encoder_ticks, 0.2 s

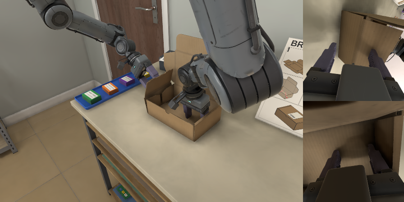R joints 13 18 -51 74 -27 -60 82, 391 -105 17, 17 -2 -99, -11 -99 0, 65. L joints 23 18 -22 43 -77 -8 62, 409 112 87, -9 -79 -60, -7 -60 80, 76. Torso joints 617. Base. Camera -183 -434 560, 59 57 -57, 65 -76 -8
2193,2251,1471,2892,1743,1363,2977,65,2307,2248,1797,2534,1172,1959,2756,76,617,0,0,2048

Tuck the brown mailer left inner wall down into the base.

2196,2252,1454,2876,1764,1383,2972,64,2272,2227,1799,2614,1199,1918,2802,67,616,0,0,2048
